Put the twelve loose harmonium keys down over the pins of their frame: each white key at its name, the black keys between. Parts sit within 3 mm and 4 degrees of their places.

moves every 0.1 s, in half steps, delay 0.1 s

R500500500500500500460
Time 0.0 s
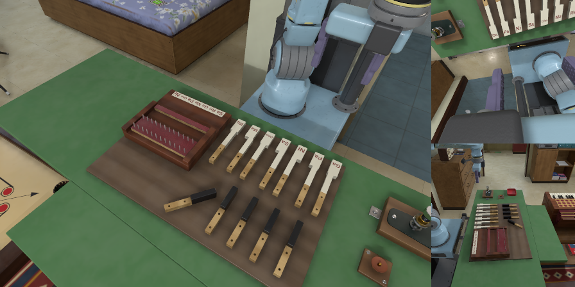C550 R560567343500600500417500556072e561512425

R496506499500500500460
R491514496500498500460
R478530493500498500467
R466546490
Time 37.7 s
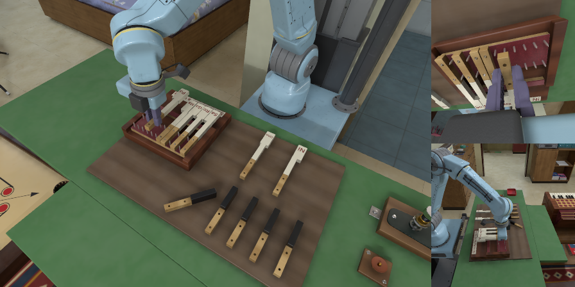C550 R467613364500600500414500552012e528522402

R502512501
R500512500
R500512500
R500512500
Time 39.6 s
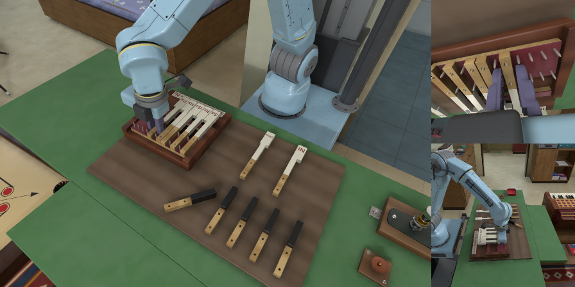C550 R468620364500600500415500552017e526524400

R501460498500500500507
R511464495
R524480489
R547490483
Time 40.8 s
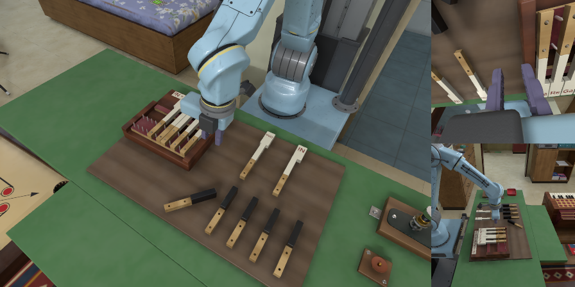C550 R505615349500600500414500552024e545517405

R573528474
R552522479
R536516485
R519510493
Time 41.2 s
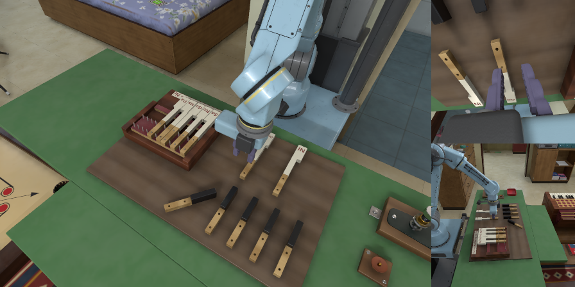C550 R521620343500600500414500552024e548518401

R509504497
hold
hold
hold
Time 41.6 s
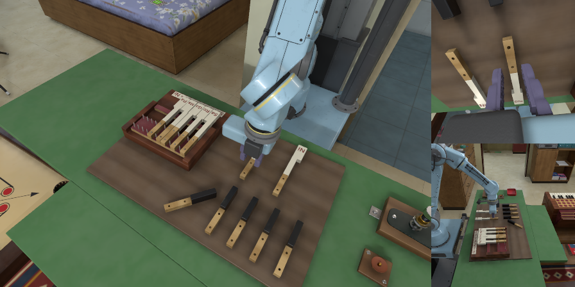C550 R524622342500600500414500552024e549518400

R497516498
R495530497
R493530496
R492522497
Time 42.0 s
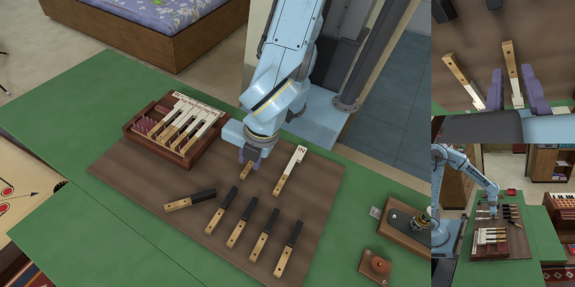C550 R523625341500600500414500552024e548519397

R494514498
R497506501
R500502500
hold
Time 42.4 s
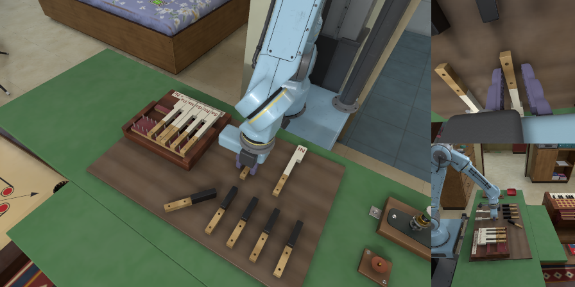C550 R522628341500600500414500552024e547520395

hold
R500500500500500500477
hold
hold
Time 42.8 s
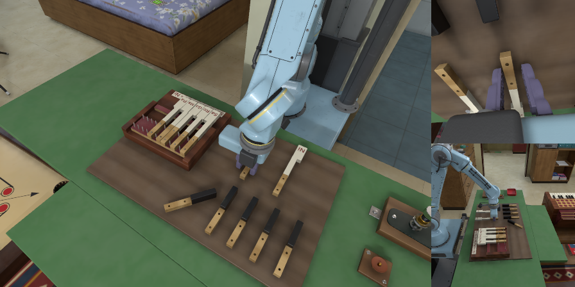C550 R522629341500600500414500552023e547520395

hold
hold
hold
hold
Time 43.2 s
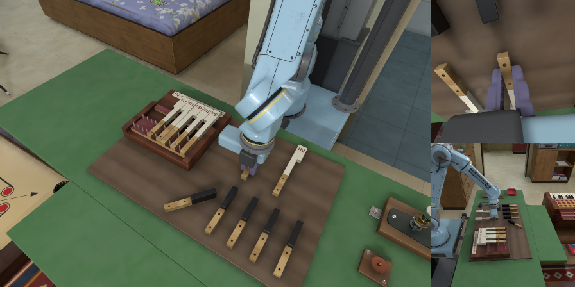C550 R522629341500600500414500552012e547520395

hold
R500480500
R497460501
R489448505
R479446510
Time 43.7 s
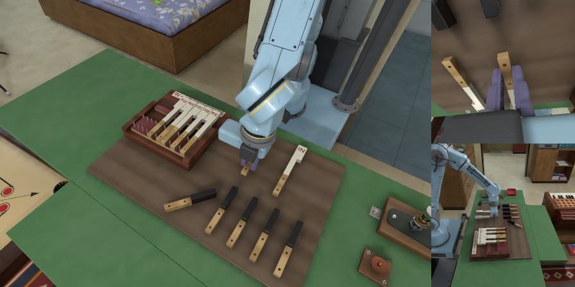C550 R521623341500600500414500552012e548519398

R459448519
R439458527
R420470534
R413480538
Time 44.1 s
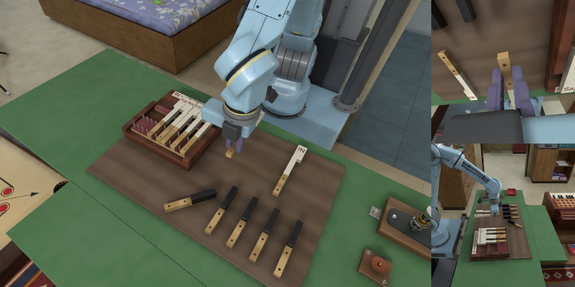C550 R511612346500600500414500552012e547517405

R407488539
R410496539
R410498539
R409500540
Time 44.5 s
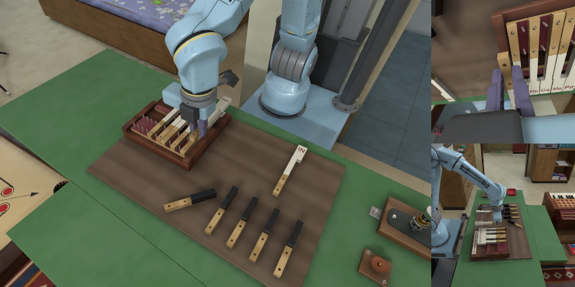C550 R491610355500600500414500552012e541517406

R410504539
R414506536
R423508533e462514485
R435510529
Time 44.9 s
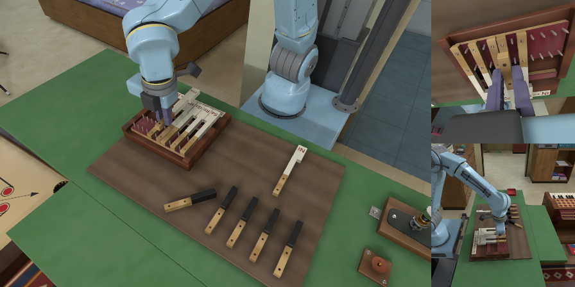C550 R472611363500600500414500552012e532520404

R454510520
R467508514500500500500
R481504507
R491502503
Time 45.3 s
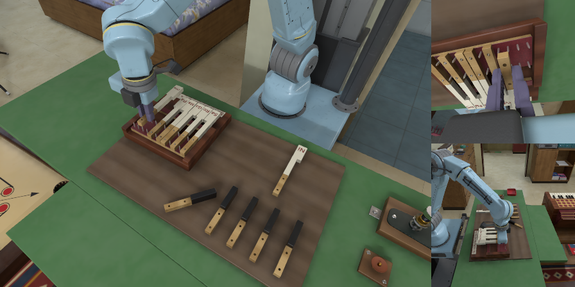C550 R462613367500600500414500552012e526523402

hold
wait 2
R502506501
R502510501
R500512500
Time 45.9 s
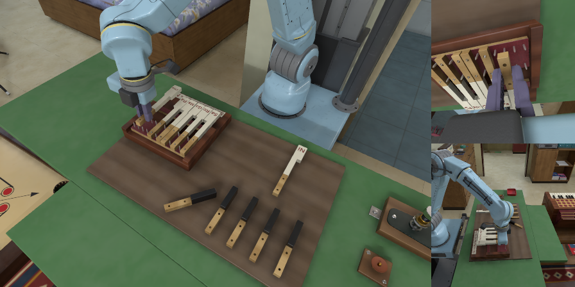C550 R462614368500600500414500552012e525523402

R500510500
R500512500
R500512500
R500512500
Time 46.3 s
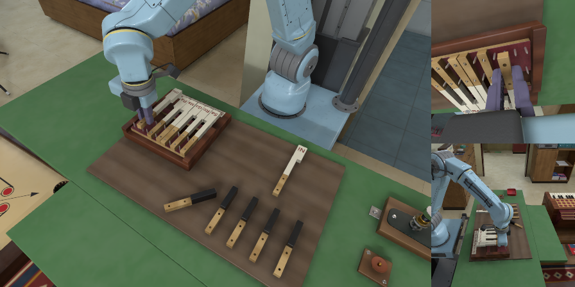C550 R462616368500600500414500552012e524524401

R500514500500502500500
R501514498
R501512498
hold
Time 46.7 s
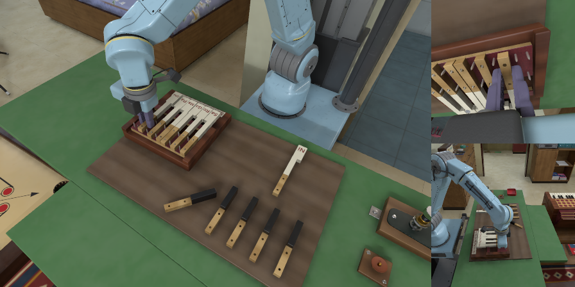C550 R462619368500600500415500552012e523525400

hold
hold
R501500498500500500510
R503500499500500500505
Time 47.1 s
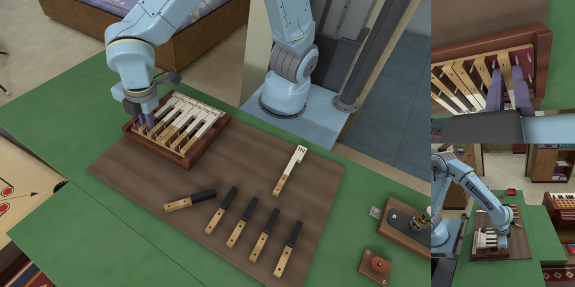C550 R462620368500600500415500552012e523525400

hold
hold
hold
hold
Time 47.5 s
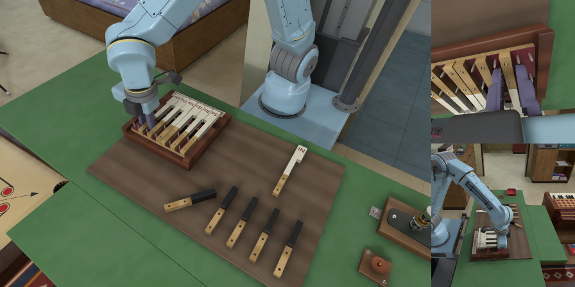C550 R462620368500600500415500552017e523525400

hold
R500478500
R501460498500500500507
R509464497
R521482490
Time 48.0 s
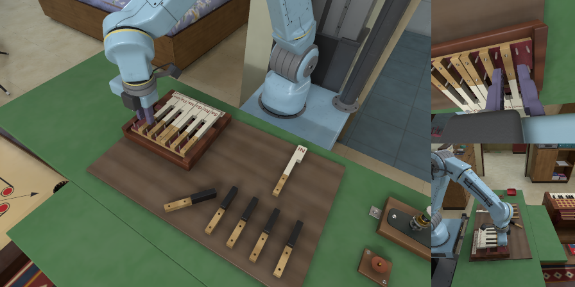C550 R462615367500600500415500552023e525523401

R541490481
R561494473
R577496467
R587500462
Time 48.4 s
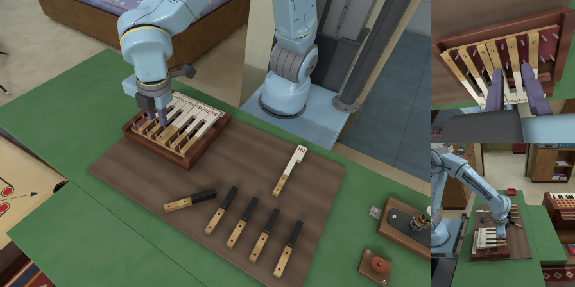C550 R473613363500600500415500552024e530521403

R589500460
R589500460
R590500461
R590500461
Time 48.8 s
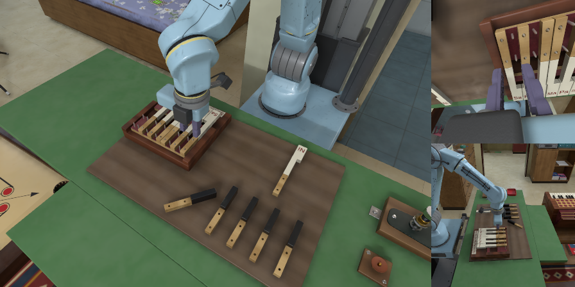C550 R492612354500600500415500552024e540518404

R591500460
R589500460
R589504460
R590508459
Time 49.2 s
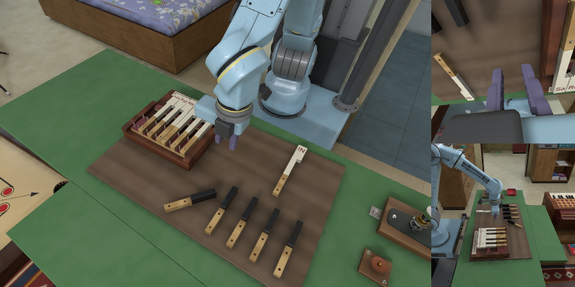C550 R512613345500600500415500553024e547517404

R589518460
R585526462500498500500
R574530467
R564528473
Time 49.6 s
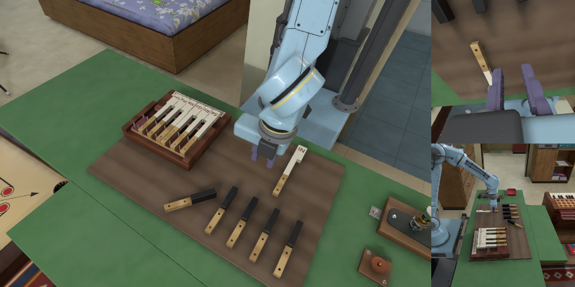C550 R531617336500600500414500552024e552517400

R548522479
R532516485
R517510492
R508506496
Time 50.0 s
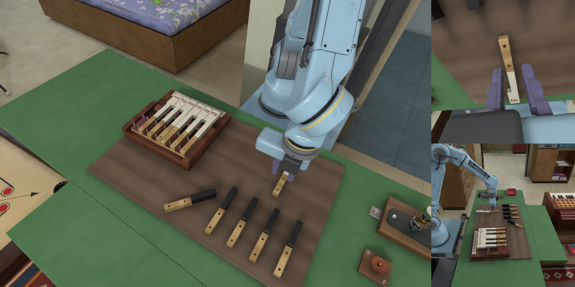C550 R540621332500600500414500552024e554519395

hold
hold
hold
R498512496
R493526493
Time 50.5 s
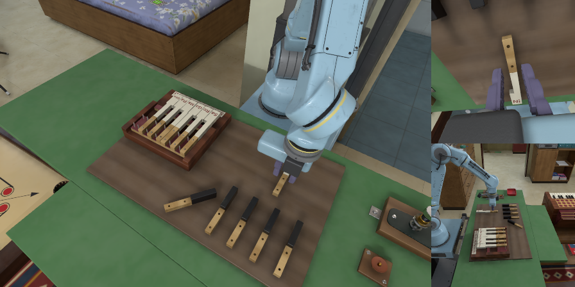C550 R541622332500600500414500552024e554519394

R490528493
R492522497
R494514498
hold
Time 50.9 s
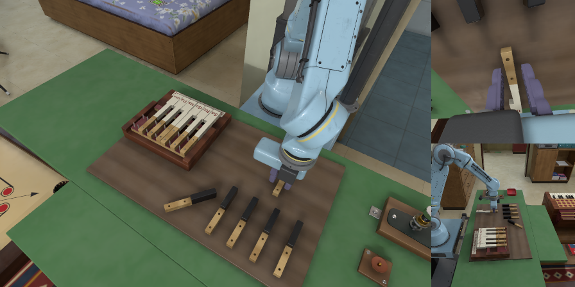C550 R539627331500600500414500552024e553521390

R499502502
R500502500500500500477
hold
hold
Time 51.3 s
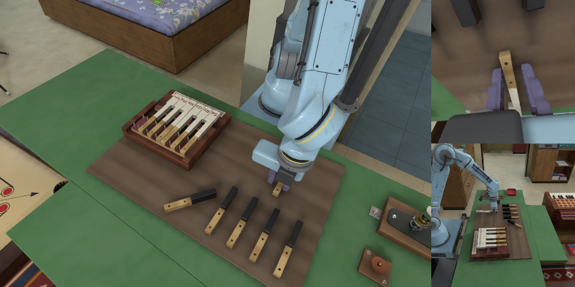C550 R539628331500600500414500552024e553522390

hold
hold
hold
hold
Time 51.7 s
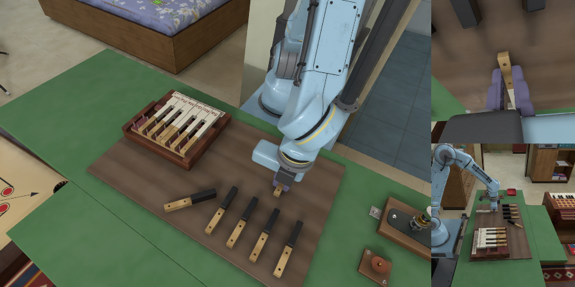C550 R539628330500600500414500552012e553522390

hold
R500480500
R499460502
R491446506
R478444512
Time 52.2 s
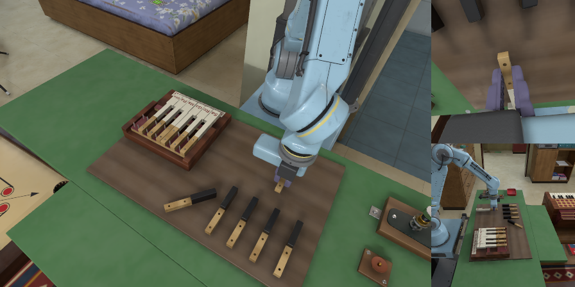C550 R539622331500600500414500552012e553520392

R455450521
R434458531
R419468540
R412478543
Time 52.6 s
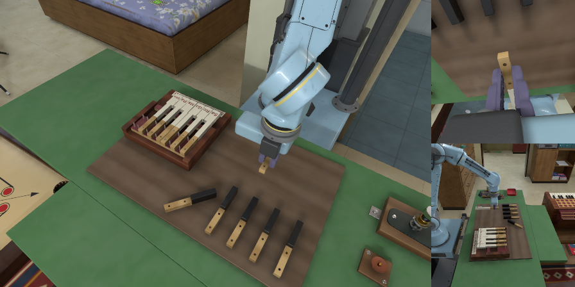C550 R527612336500600500414500552012e552517401

R406490544
R405496545500500500500
R405498545
R405500545
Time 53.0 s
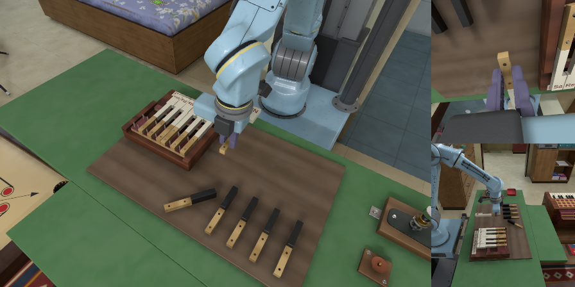C550 R507610346500600500414500552012e547516405

R406500544
R405500545
R404500547
R407502547
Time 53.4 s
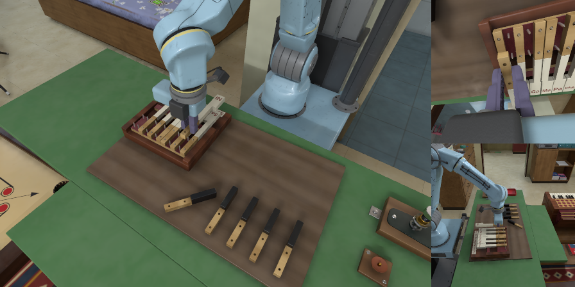C550 R486610356501600500414501552012e539518405

R406502544
R412506543
R423508538
R433510533
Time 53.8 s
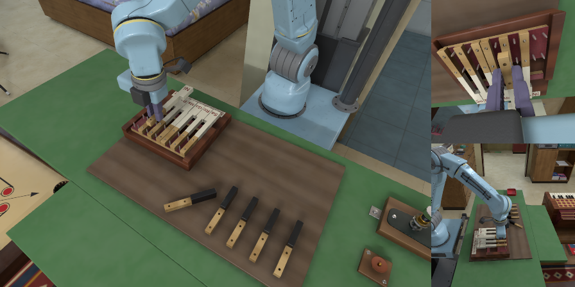C550 R466611366501600500414501552012e529521404

R451510523e473516490
R465508517
R481504507
R492502504
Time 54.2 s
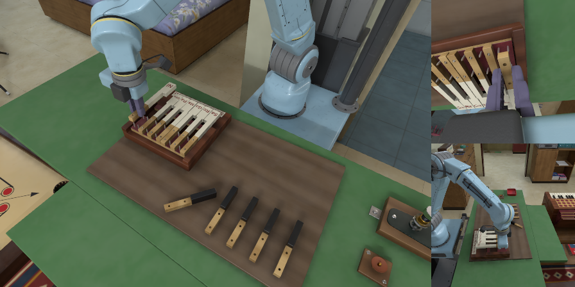C550 R456613371500600500414500552012e523524402

hold
R500500500
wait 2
R500504500
R500510500
R500512500
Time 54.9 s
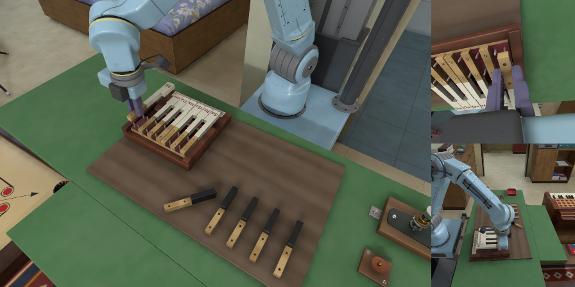C550 R456613371500600500414500552012e522525402

R500512500
R500512500
R500514500
R500514500
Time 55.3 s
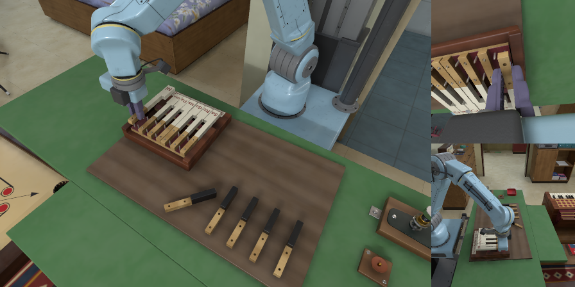C550 R456616371500600500414500552012e521525401

R500514500
R500512500
R500510500500502500500
R500506500
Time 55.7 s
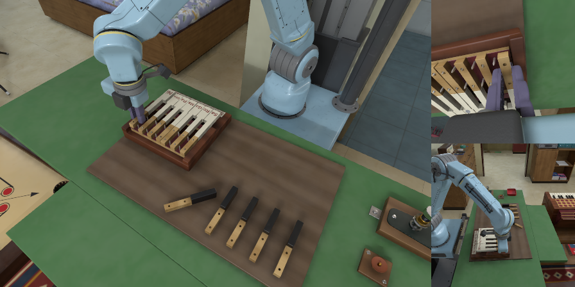C550 R456619371500600500414500552012e520526401

hold
hold
R501500498500500500510
R503500499500500500506
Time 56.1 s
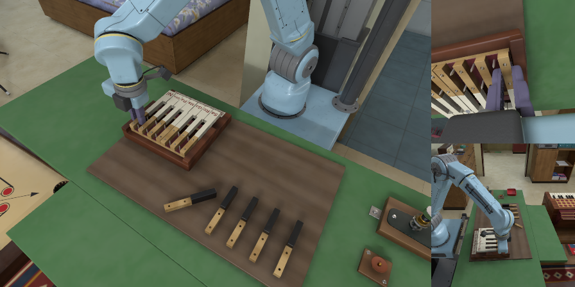C550 R456620371500600500415500552012e520526400

hold
hold
hold
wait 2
R500478500
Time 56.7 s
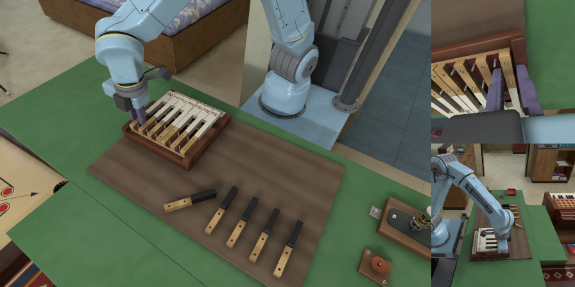C550 R456620371500600500415500552018e520526400

R501460498500502500506
R506464492500508500500
R513482480500514500500
R527494463500516500500
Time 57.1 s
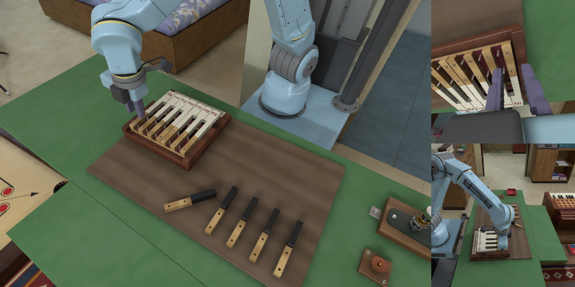C550 R457613370500600500417500556024e522525402

R540496450500518500500
R550498435500520500500
R556498426500522500500
R558500423500522500500
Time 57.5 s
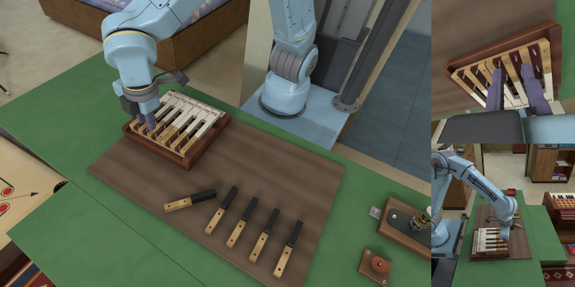C550 R466612358500600500426500567024e527524398

R561500423500520500500
R558500423501520498500
R557502425501520498500
R556508427500520500500
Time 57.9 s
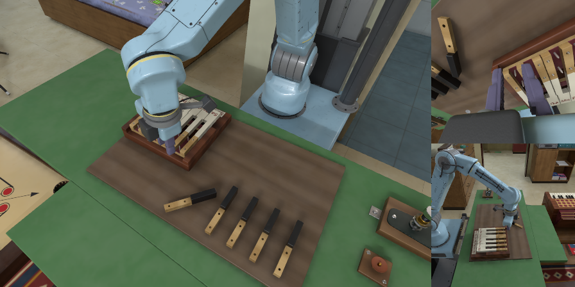C550 R479612341500600501438500579024e533525391

R556514427498520499500
R549522437498520499500
R541524445500520500500
R532522459500520500500
